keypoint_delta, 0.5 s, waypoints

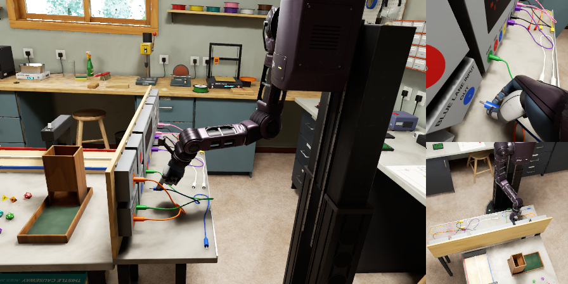R -146 532 894, -48 77 -43, -4 47 88, 2, tips 15 28 104, 13 48 106, 6 38 54, -9 36 47, -19 35 43. Base. Camera 611, 2 38 93, 100 -6 0

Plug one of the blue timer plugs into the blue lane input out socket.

R488500498502504505502499498t499507498i501492497r500500500l501499501
